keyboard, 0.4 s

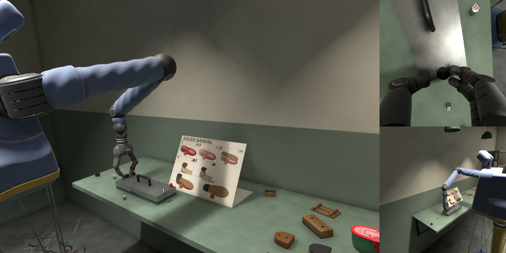R -410 537 1468, 0 100 -1, -86 0 -52, 28, tips 0 -26 176, 15 25 178, -15 24 178. Base. Camera 620, -2 20 98, 100 8 0

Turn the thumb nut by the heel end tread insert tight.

> a1 w1 q43
